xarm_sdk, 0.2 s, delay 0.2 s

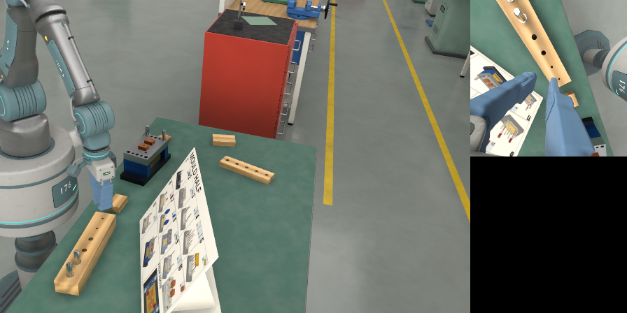R 410 -222 142, 0 1 -100, -75 66 1, 23. Base. Camera 906 -1093 924, -14 83 -53, 97 23 11
arm.set_servo_cartesian([409.6, -221.8, 142.0, 179.5, 0.7, -131.0])
arm.set_gripper_position(220)
base.move(0.0, 0.0, 0.0)

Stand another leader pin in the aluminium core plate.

arm.set_servo_cartesian([406.2, -338.3, 126.4, 180.1, 0.0, -124.8])
base.move(0.1, 0.0, 0.0)
